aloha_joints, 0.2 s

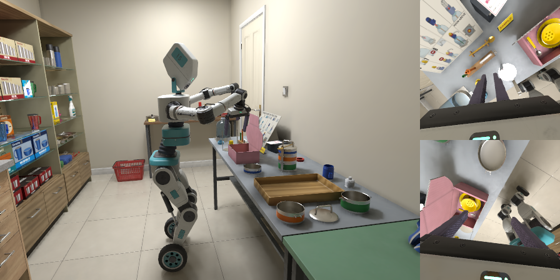R joints 89 56 -71 100 -69 96 -65, 435 -214 240, -8 35 -93, -93 -37 -6, 128. L joints 106 43 -91 88 -87 99 19, 533 262 258, 13 9 -99, -41 -90 -14, 21. Torso joints 343. Base. Camera 179 -1843 558, 5 97 -22, 100 -6 -3
[1.855, 0.746, -1.587, 1.534, -1.525, 1.727, 0.340, 0.17, 1.545, 0.986, -1.236, 1.750, -1.210, 1.681, -1.130, 1.00, 0.343, 0.000, 0.000, 0.000]

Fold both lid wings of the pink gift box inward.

[1.856, 0.747, -1.588, 1.535, -1.524, 1.727, 0.340, 0.17, 1.677, 0.898, -1.382, 1.727, -1.239, 1.677, -0.992, 1.00, 0.343, 0.000, 0.000, 0.000]
